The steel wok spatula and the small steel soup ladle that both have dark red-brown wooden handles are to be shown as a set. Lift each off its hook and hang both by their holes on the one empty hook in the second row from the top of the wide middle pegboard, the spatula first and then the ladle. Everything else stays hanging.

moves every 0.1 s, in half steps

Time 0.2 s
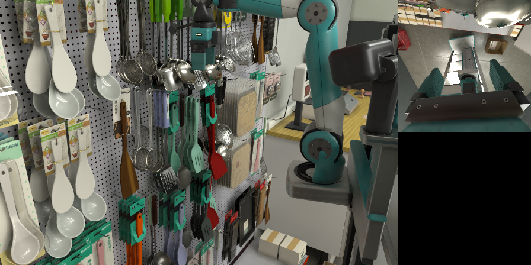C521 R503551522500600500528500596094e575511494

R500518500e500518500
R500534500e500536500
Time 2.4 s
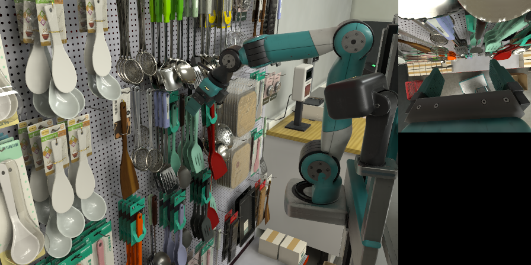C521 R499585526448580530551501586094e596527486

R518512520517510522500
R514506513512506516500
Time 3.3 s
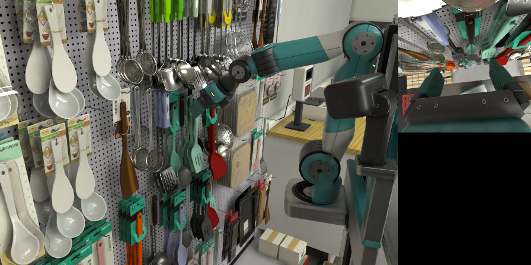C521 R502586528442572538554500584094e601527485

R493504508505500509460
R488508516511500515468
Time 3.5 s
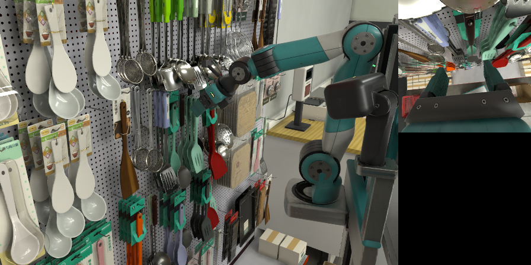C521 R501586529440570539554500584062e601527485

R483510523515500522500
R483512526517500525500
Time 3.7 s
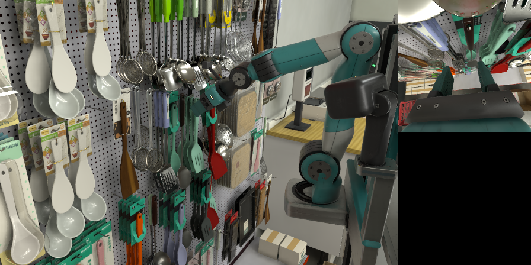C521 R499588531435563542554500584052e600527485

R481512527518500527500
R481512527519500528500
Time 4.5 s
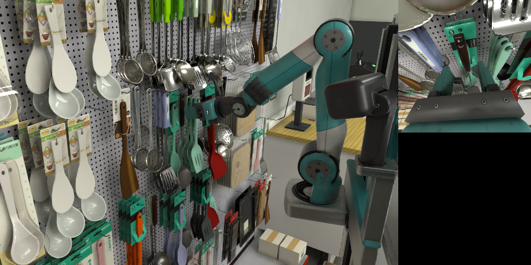C521 R493592541419528552554500584052e585526490

R498500501
hold
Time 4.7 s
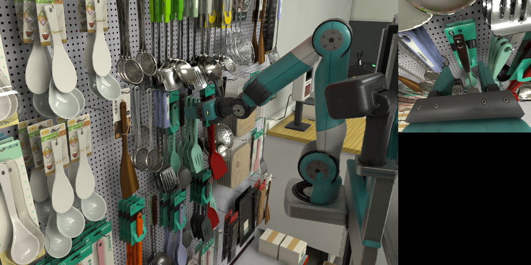C521 R493592541419526553554499584052e585526490

hold
hold
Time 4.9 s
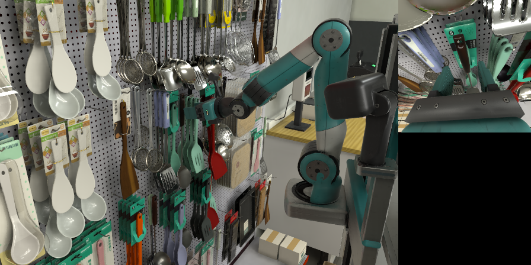C521 R493592541419526552554500584052e585526490

R495502503503500505497
R489502509506500510492
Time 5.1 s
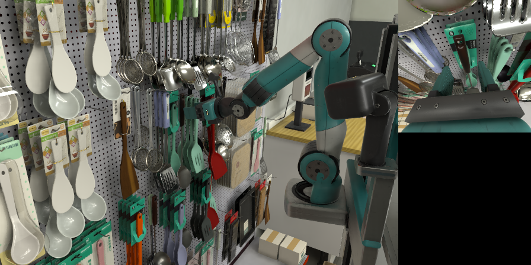C521 R492592541419525553554500584049e584526490

R478502515509500516500
R473500518512502521500
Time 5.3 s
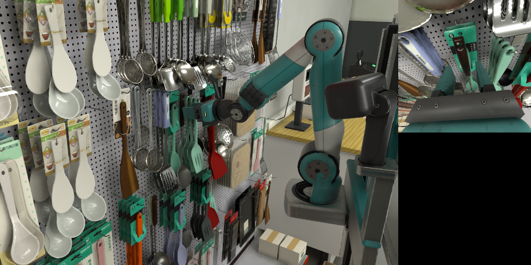C521 R490592543417518553554500584044e579527492

R470500520512500521500
R473498518512500516500
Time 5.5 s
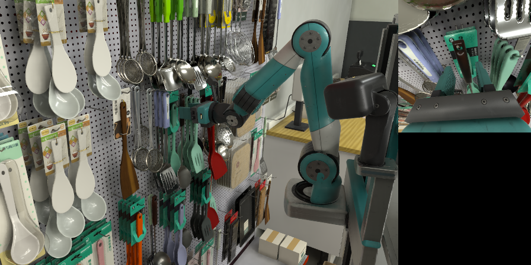C521 R488592544417511554555500584044e572528495

R479496516510500513500
R482498508507500512500
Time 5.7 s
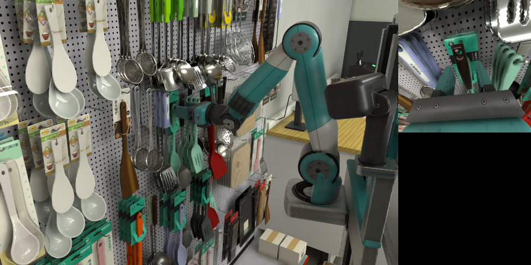C521 R484592547416503554554500584044e567529497

R492498507
hold
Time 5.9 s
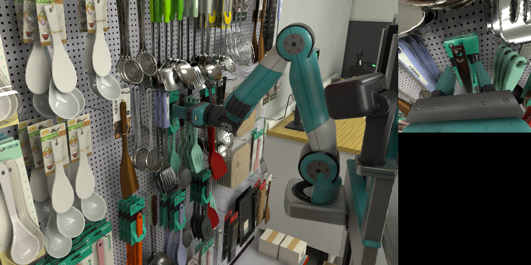C521 R483592547416500555555501584044e563530497

hold
R500500500500500500460
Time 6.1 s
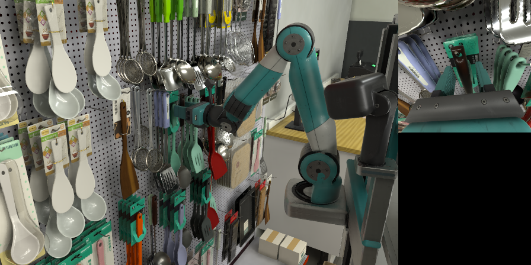C521 R483592547416500555555501584044e563530497

R500500500500500500460
R500500500500500500460
hold
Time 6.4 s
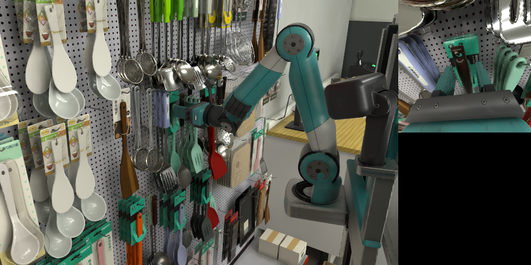C521 R483592547416500555555501584044e563530497

hold
R500500500500500500460
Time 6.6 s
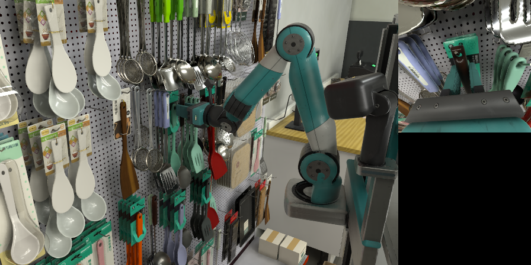C521 R483592547416500555555501584020e563530497

hold
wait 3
R508498498493500488500
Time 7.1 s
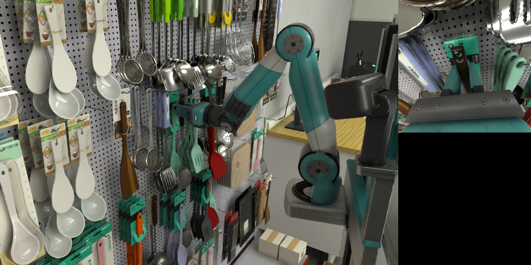C521 R483592547416500555555501584020e563530497

R514498492486500476500
R520498486483500471500
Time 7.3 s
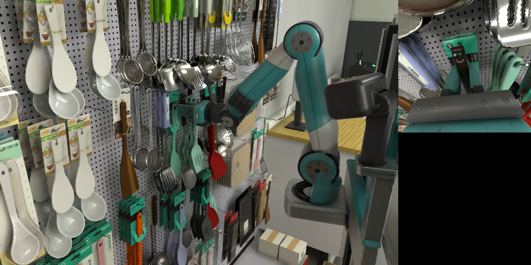C521 R484592547417507555555500583020e571528496

R517498486480500470500
R518494487480500470500
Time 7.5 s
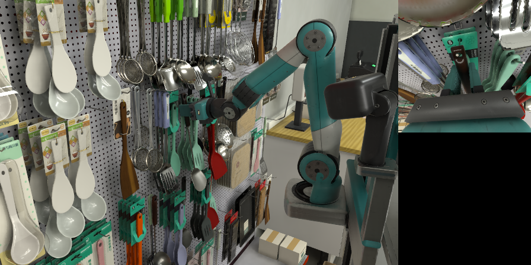C521 R487592545419523554555500583020e578527493

R520492486480498470500
R522490485483498475500
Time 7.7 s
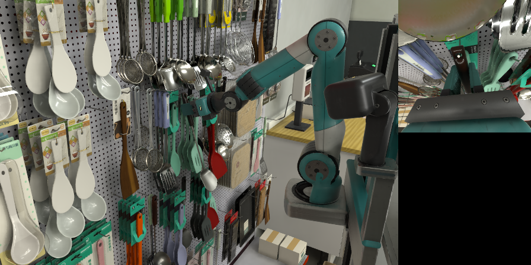C521 R488591544421533552555500584020e584526491

R520488486486500480500
R518488487488502484500
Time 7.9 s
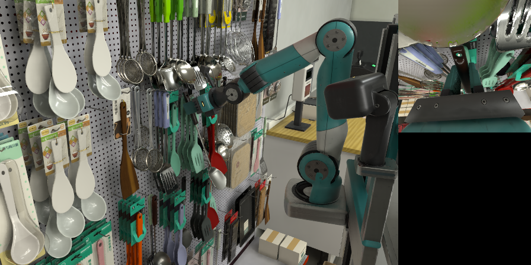C521 R491590542425545549554500584020e588526489

R518488487491500484500
R522484485492500486500
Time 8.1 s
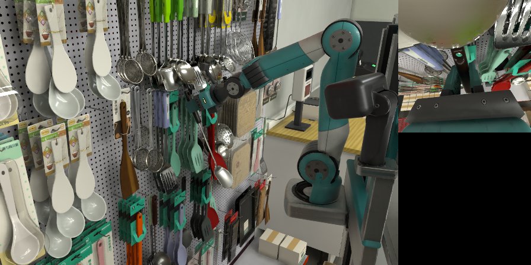C521 R493588541428551547555500584020e591526487

R526484478491500489500
R528488461491500489500
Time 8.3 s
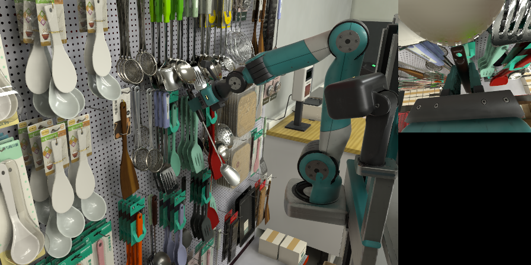C521 R495587540430555546555500584020e595527486

R527492443493500488500
R506492423495500491500
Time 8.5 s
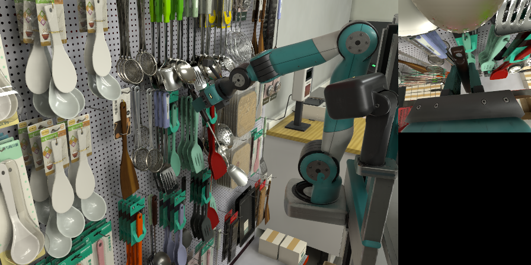C521 R498586535432559544554500584020e600527485

R479492408
R458490402
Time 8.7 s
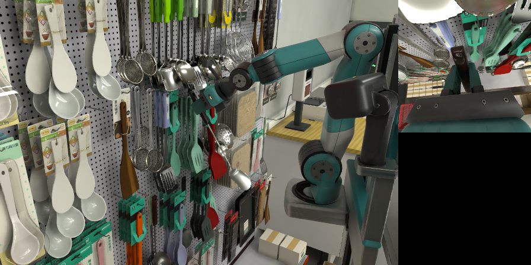C521 R498585526434561543555500584020e601527488

R450486404
R444484407
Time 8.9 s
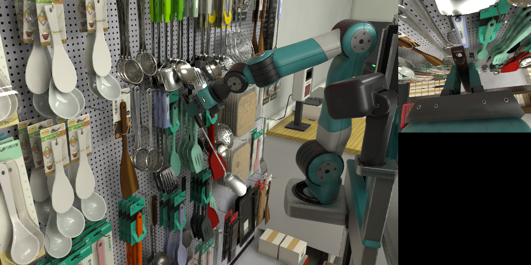C521 R492583513434561543555500584020e596527490

R442484407
R441484409
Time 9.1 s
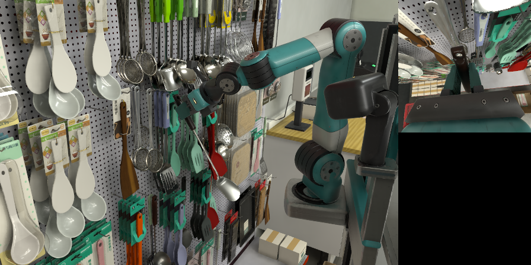C521 R486581503434561543555500584020e589526490

R439482410
R438484416
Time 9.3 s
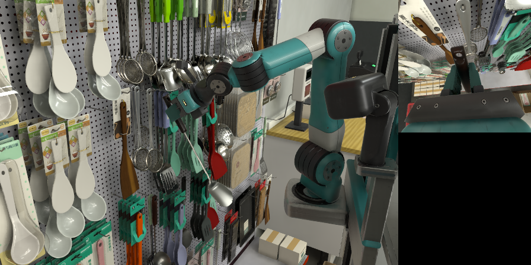C521 R479580493434561543555500584020e581526487

R436488421502500503500
R444492440503500505500
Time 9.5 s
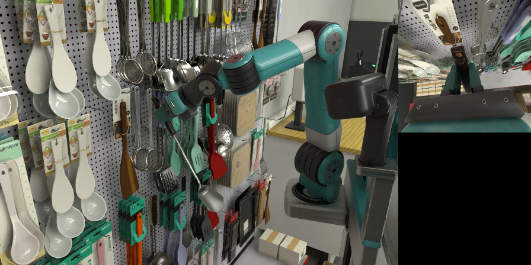C521 R474578486434561543555500584020e573528482

R450494453503500505500
R464496470502498503500
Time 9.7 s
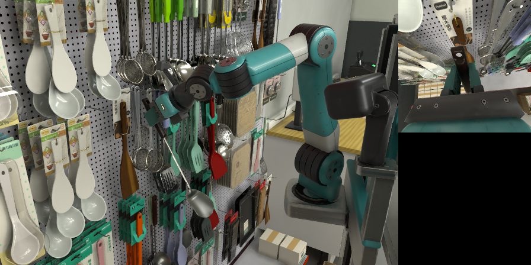C521 R467578479433559545555500583020e567529478

R476498482502498503500
R491498492
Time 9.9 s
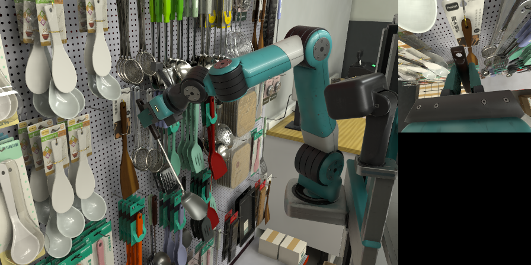C521 R464577477431557545555500584020e565530476

hold
hold
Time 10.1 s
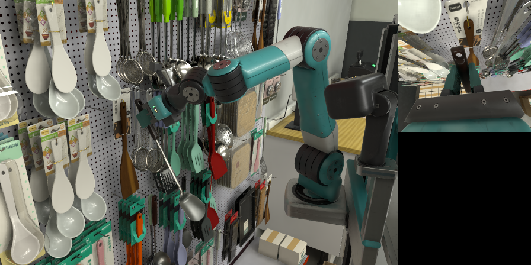C521 R464577476431557545554500584020e565530476

hold
hold
R494500497499500498500
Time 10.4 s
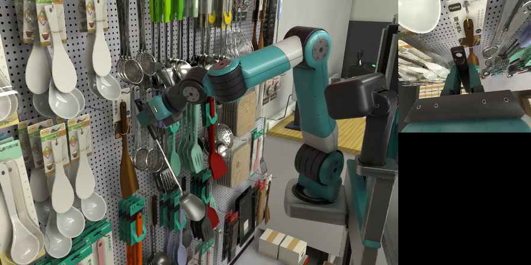C521 R464577476431557545554500584020e565530476

R486498487
R477498476498500497500
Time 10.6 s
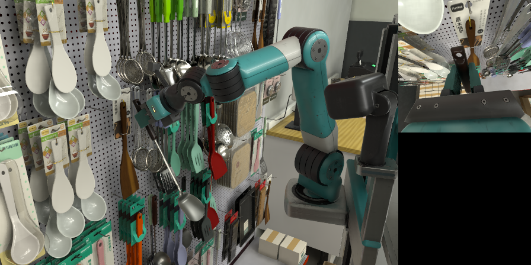C521 R463577476431558544554500584020e563531475

R469496467
R459496461498500497500
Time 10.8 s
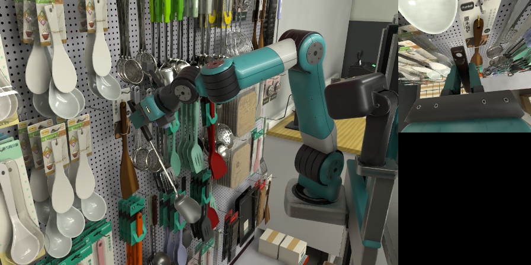C521 R459577472432559544554500584020e560532472

R454496460498500497500
R455498470
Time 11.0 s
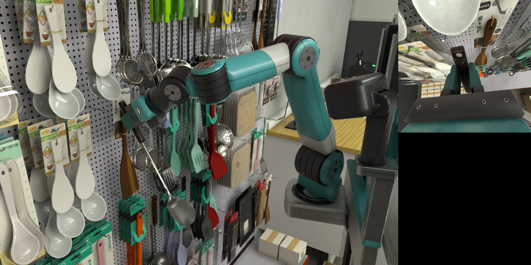C521 R454576467433560544554500584020e554535469

R462500487
R472500500
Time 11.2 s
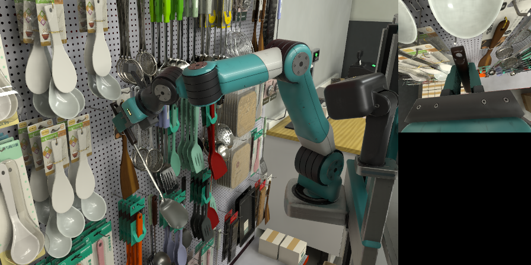C521 R451576466433560544555500584020e551537467

R480500505501500502500
hold
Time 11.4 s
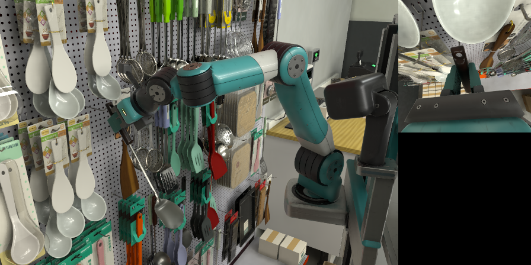C521 R448577466433560544555500584020e549538466

R498500504
hold
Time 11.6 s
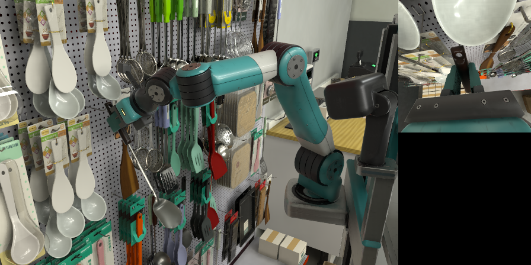C521 R447577467433559544555500584020e549538466

hold
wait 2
R497500502501500502500
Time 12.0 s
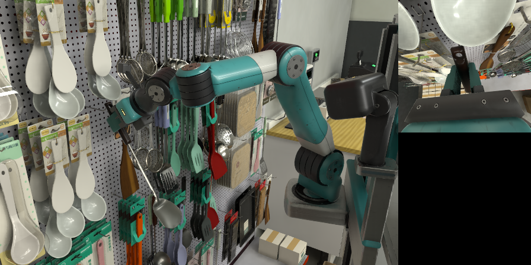C521 R447577467433559544555500584020e549538467

R493502504503500505500
R491506505503502505500
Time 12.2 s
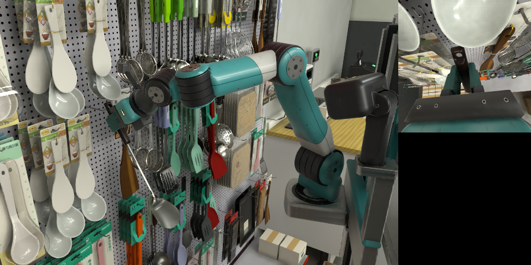C521 R447577467432558544555500584020e548538466

R493506504503500505500
R493506504505500504500
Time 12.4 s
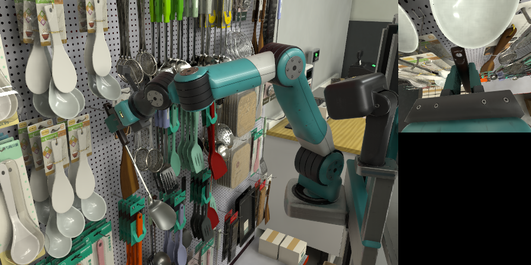C521 R446577467431556546555500583020e548539466

R494504506505500504500
R491506505502500503500
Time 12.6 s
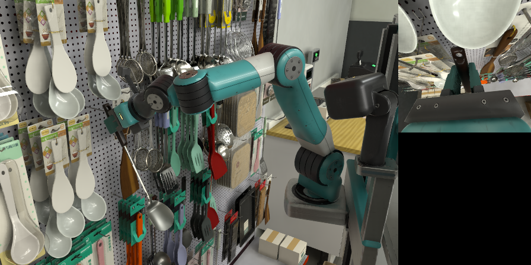C521 R445578468430553547555499584020e547539466

R492506507503500505500
R491506505504500507500
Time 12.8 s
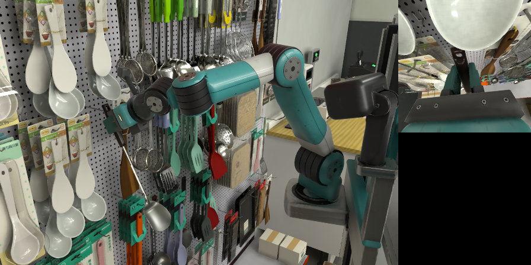C521 R444579469429552547555500583020e547539466

R493504504505500509500
R491504505505500509500
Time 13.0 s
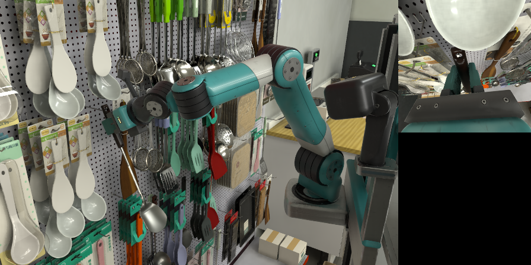C521 R443579470427548548555500583020e546540466

R491504505508500509500
R492504507509500511500
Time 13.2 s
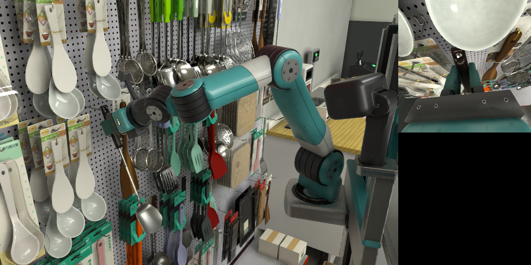C521 R442580470426545549555500583020e546540465

R493504504507500512500
R491502505506500510500
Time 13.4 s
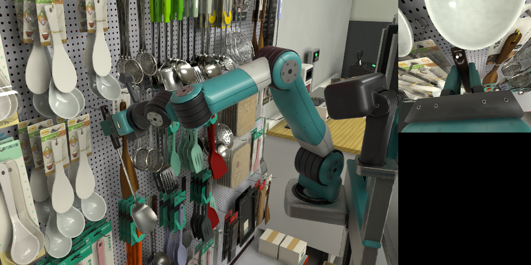C521 R441580471423539551555500583020e545541465

R491502505508500509500
R492502507508500509500
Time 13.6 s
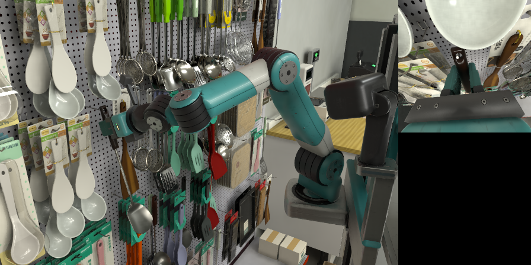C521 R440581471422535552555500583020e544541464

R490502506506500510500
R491500508506500510500
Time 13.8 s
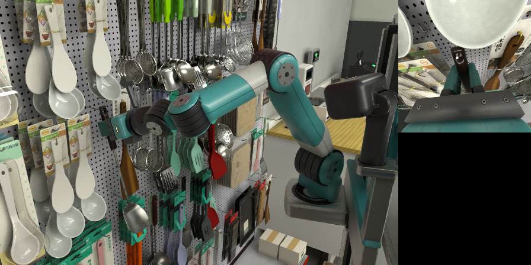C521 R439581472421531552555500583020e543542464

R490500506506500510500
R490500506508500509500
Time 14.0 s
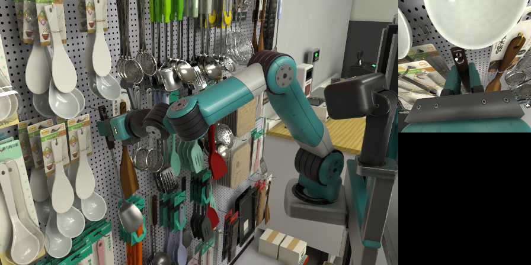C521 R438581473419526553555500583020e542543464

R491500508507500508500
R492498507505500509500
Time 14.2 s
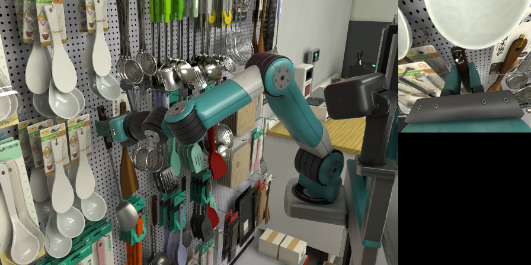C521 R437581473419522554555500583020e541544463

R492498507505500509500
R490500506507500508500
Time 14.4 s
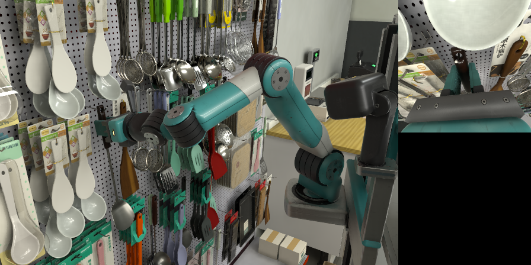C521 R436581474418518554555500583020e540545463

R490500506506500506500
R491498505503500505500
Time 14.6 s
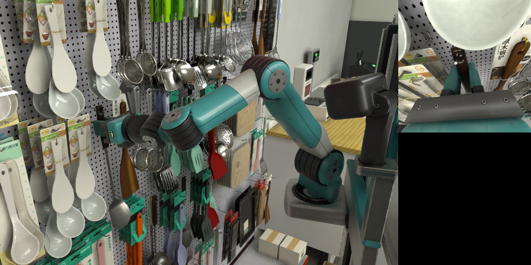C521 R435581475418515555555499583020e538546463

R492498507
R491500508501500502500
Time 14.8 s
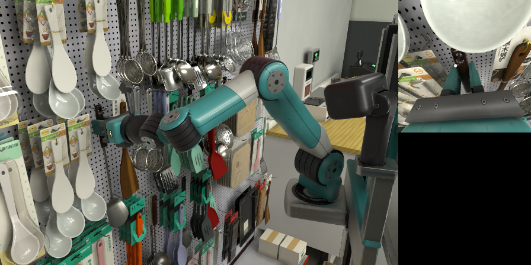C521 R434581475417513555555500583020e538546463

R490500506501500502500
R490498506502500503500
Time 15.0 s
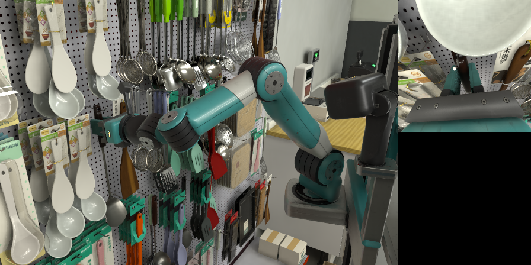C521 R432581476417512555555500583020e537547463

R490498506
R491500508502500503500
